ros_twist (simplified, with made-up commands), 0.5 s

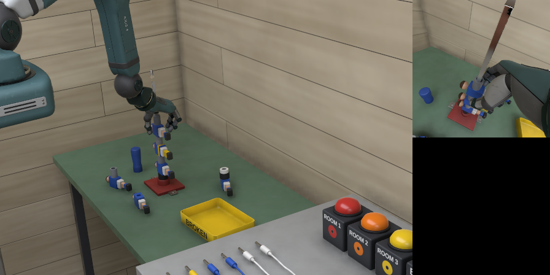R 539 252 894, 3 40 -91, 100 -7 0, 45, tips 15 17 124, 22 77 126, 4 77 125. Base. Camera -279 -1469 1600, 46 81 -37, 85 -52 -8

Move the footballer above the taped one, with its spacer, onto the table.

twist: {linear: {x: 0.001, y: 0.006, z: -0.002}, angular: {x: 0.00, y: 0.00, z: 0.00}}
gripper: {position: 0.016}
thumb: {thumb_x: 0.000, thumb_y: 0.030, thumb_z: 0.000}
index: {index_x: -0.002, index_y: -0.035, index_z: -0.001}
middle: {middle_x: 0.000, middle_y: -0.029, middle_z: 0.000}
cmd_vel: {linear: {x: 0.000, y: 0.000}, angular: {z: 0.000}}
